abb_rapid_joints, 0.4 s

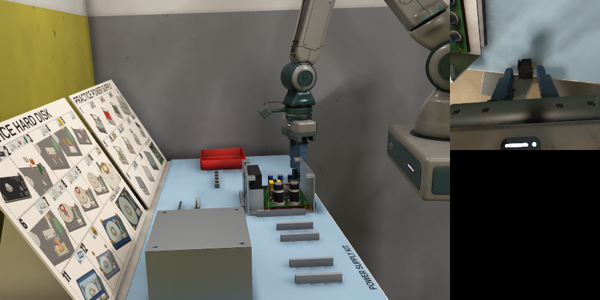R joints 16 31 15 135 -29 16 2, 407 -19 53, 0 0 -100, 38 -92 0, 36. Torso joints 547. Base. Camera 422 1097 369, 15 -96 -24, -99 -14 -3
MoveAbsJ [16.4,31.2,14.8,135.5,-29.0,16.1,1.9], vmax, fine, tool0;
g_MoveTo 35.9;
Set_torso [547.2];
Set_base [0.0,0.0,0.0];

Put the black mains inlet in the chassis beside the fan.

MoveAbsJ [15.2,32.4,13.5,135.3,-29.7,14.9,2.6], vmax, fine, tool0;
